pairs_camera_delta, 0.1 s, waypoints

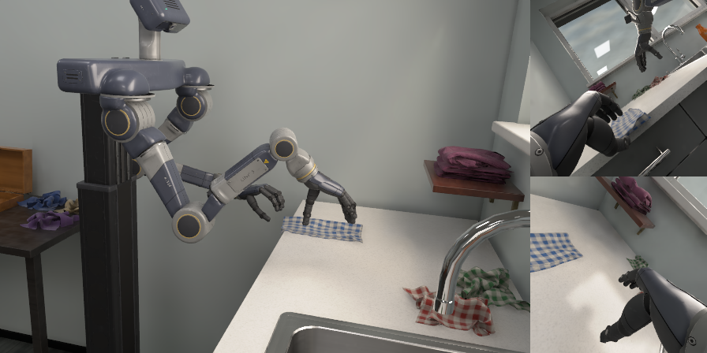R 159 109 1201, 3 96 28, 98 -8 16, 96, tips 15 -10 123, 21 104 125, 4 104 126, -12 104 121, -28 103 103. L 22 117 1518, 60 76 -25, -57 62 54, 40, tips 15 -19 124, 21 -75 125, 4 -74 125, -12 -75 121, -27 -77 109. Base. Camera 1442, 5 -97 -25

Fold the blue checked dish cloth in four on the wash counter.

R: position x=+0 y=-1 z=+0 thumb thumb_x=+0 thumb_y=+0 thumb_z=+0 index index_x=+0 index_y=-1 index_z=+1 middle middle_x=+0 middle_y=+1 middle_z=-1 ring ring_x=+0 ring_y=+0 ring_z=+0 little little_x=+0 little_y=+0 little_z=+0 | L: position x=+3 y=+15 z=+2 rotation rx=+0.2 ry=+0.0 rz=+0.2 grip=-5 thumb thumb_x=+0 thumb_y=-2 thumb_z=+0 index index_x=+0 index_y=+2 index_z=+0 middle middle_x=+0 middle_y=+2 middle_z=-1 ring ring_x=+0 ring_y=+2 ring_z=+0 little little_x=+0 little_y=+2 little_z=+0 | base forward=+0 left=-1 turn_left=+0.0
